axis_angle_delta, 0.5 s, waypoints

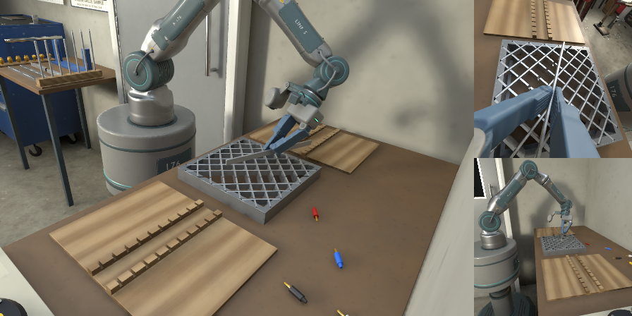R 521 43 905, -20 -62 -76, -96 27 4, 3. Base. Camera 954 -575 1273, -59 66 -47, 72 69 6

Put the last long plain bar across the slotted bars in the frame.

position: 0.7 -6.9 -2.4; rotation: 0.01 0.01 -1.00 24.2; gripper: 0.0
base: 0.0 0.0 0.0
